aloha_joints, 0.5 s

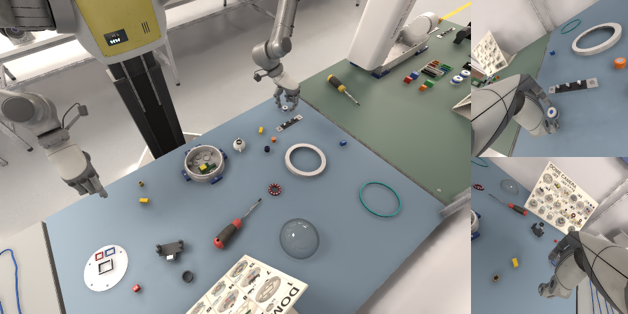R joints 105 79 -123 127 -135 45 -88, 517 -298 142, 0 0 -100, 100 0 0, 37, tips 13 14 134, 16 87 136, 7 47 80, -11 43 71. L joints 58 83 -87 118 -146 61 -77, 502 419 20, 0 0 -100, -86 -51 0, 19, tips 15 -26 134, 16 -75 135, 7 -47 80, -11 -43 71. Torso joints 781. Base. Camera 1014 -154 705, -50 31 -81, 57 82 -4
[1.016, 1.456, -1.521, 2.055, -2.546, 1.061, -1.337, 0.18, 0.015, -0.026, 0.134, 0.016, -0.075, 0.135, 0.007, -0.047, 0.080, -0.011, -0.043, 0.071, 1.839, 1.374, -2.155, 2.211, -2.352, 0.780, -1.537, 0.35, 0.013, 0.014, 0.134, 0.016, 0.087, 0.136, 0.007, 0.047, 0.080, -0.011, 0.043, 0.071, 0.781, 0.000, 0.000, 0.000]

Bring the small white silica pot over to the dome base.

[1.016, 1.456, -1.521, 2.057, -2.547, 1.062, -1.337, 0.10, 0.016, -0.032, 0.134, 0.017, -0.070, 0.135, 0.007, -0.047, 0.081, -0.011, -0.043, 0.072, 1.839, 1.375, -2.155, 2.211, -2.352, 0.780, -1.537, 0.35, 0.012, 0.015, 0.134, 0.015, 0.087, 0.135, 0.007, 0.047, 0.080, -0.011, 0.044, 0.071, 0.781, 0.000, 0.000, 0.000]
